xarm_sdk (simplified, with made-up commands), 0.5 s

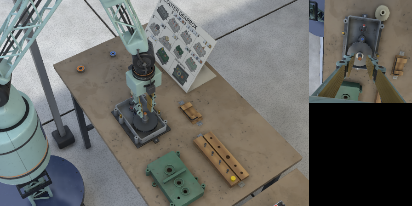R 542 -260 137, 0 0 -100, 100 0 0, 40. Camera 6 -1146 1547, 33 50 -80, 84 -55 0
arm.set_servo_cartesian([542.5, -259.7, 136.9, 179.8, 0.3, 89.8])
arm.set_gripper_position(191)

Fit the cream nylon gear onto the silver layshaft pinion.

arm.set_servo_cartesian([580.4, -160.4, 153.0, 180.2, 0.0, 89.9])
arm.set_gripper_position(210)
